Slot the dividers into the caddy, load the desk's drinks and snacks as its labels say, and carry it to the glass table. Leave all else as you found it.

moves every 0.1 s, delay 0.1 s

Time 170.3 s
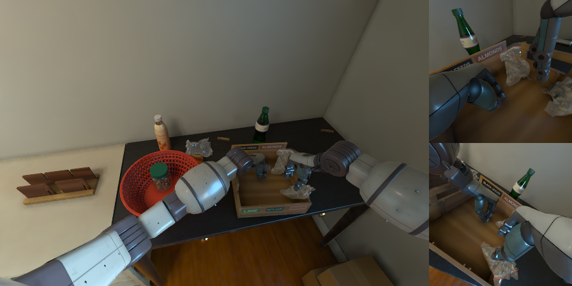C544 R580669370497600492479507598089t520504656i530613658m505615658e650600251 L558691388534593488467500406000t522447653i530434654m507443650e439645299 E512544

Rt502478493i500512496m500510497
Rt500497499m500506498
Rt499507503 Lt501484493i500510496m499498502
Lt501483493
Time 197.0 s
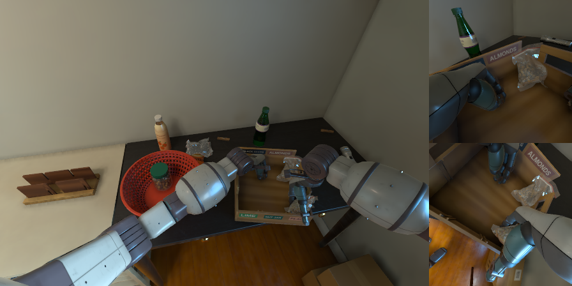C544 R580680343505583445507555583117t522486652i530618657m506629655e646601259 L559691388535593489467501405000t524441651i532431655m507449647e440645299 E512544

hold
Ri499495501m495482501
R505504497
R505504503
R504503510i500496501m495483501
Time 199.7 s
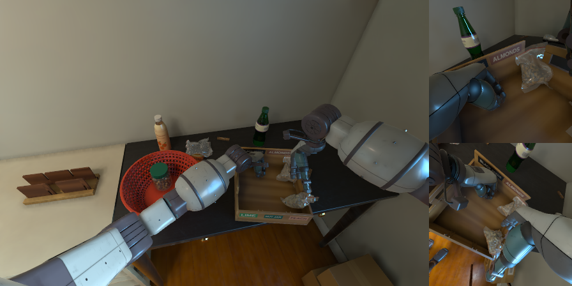C544 R578654360505581442511557581119t522486652i530629654m505630654e640592275 L557691393534593489468500405000t523440650i532431655m507449647e440643302 E512544

R497502517 L493511518
R496502518 L493511519
R496502518 L492511520
R496503517 L492511518
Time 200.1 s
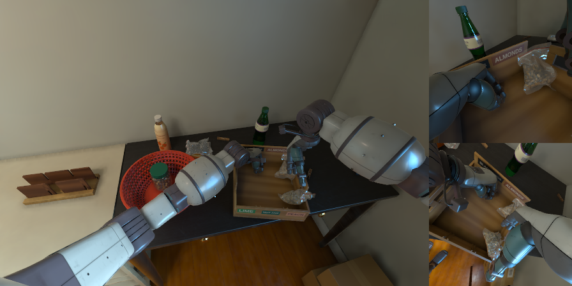C544 R576653366505581442511557581119t522486652i530629654m505630654e636593280 L555691399534593489468501405000t523440650i532431655m507449647e441641305 E512544

R498503511 L494511512
R499502505 L496511506
hold
hold
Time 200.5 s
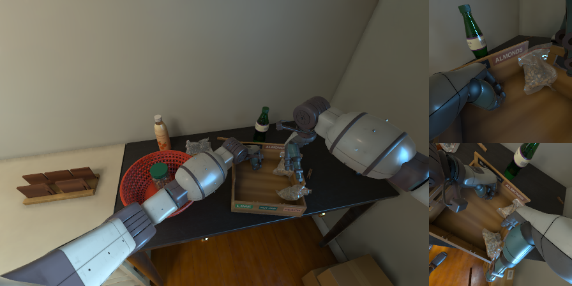C544 R575654369505581442511557581119t522486652i530629654m505630654e634593282 L554691403534593489468501405000t523440650i532431655m507449647e442640306 E512544

hold
hold
R500502503
hold
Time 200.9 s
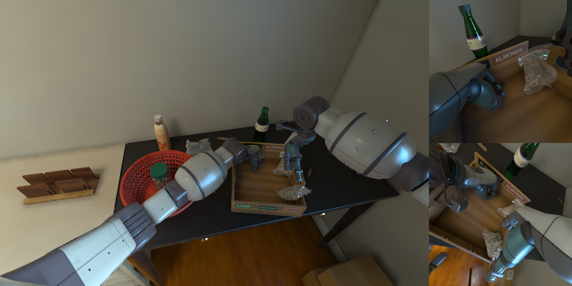C544 R575654369505581442511557581119t522486652i530629654m505630654e634593282 L554691403534593489468501405000t523440650i532431655m507449647e442640306 E512544

R500502503
hold
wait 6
R504515501495503502500
R508528500491506504500
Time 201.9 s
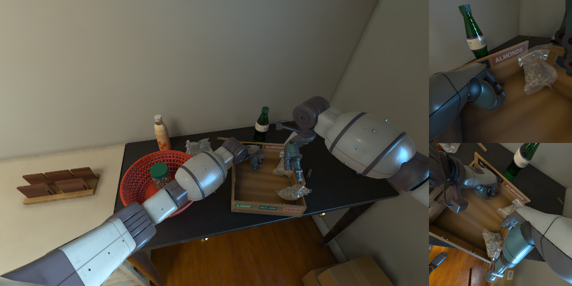C544 R575654370505581442511557581119t522486652i530629654m505630654e634593283 L554691403534593489468501405000t523440650i532431655m507449647e442640306 E512544

R508534499490506504500
R506529501494504502500e493507502 L497512503
R503526502 L497515502
R502525503 L497519501
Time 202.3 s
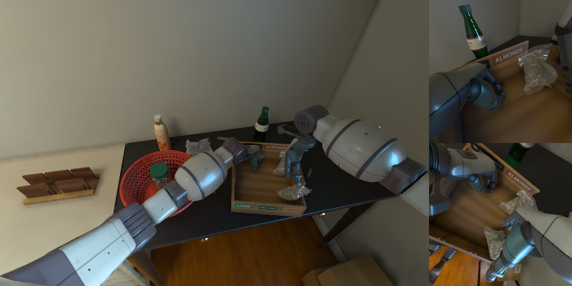C544 R578666369497574433514567573119t522486652i530629654m505630654e630597283 L554691403534593490468501405000t523440650i532431655m507449647e442640306 E512544

R501526502 L498523500
R501525503500500500500 L498526499
R501523502 L498527499
R501520499
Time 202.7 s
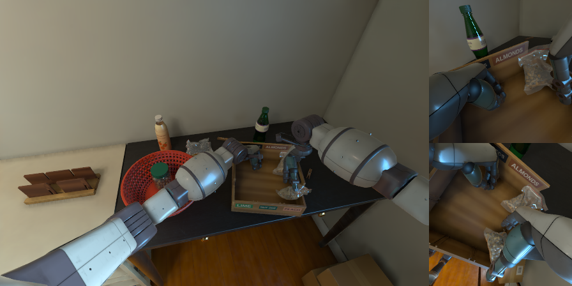C544 R578675369497574433514567573119t522486652i530629654m505630654e628601284 L555692404535593490468502405000t523440650i532431655m507449647e443640307 E512544

R501512495
R501505492
R501501491
R501501491
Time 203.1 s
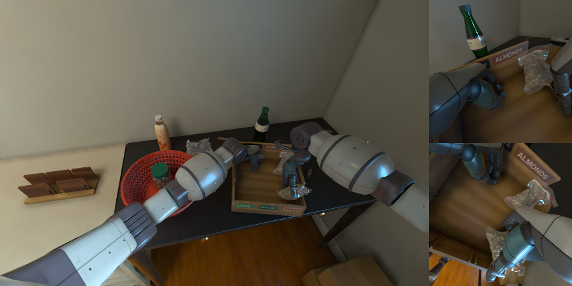C544 R578680365497574433514567573119t522486652i530629654m505630654e630603280 L555692404535593489468501405000t523440650i532431655m507449647e443640307 E512544

R501500491
R500501490m500497501
R500500492m499495502
R499498495m498493502
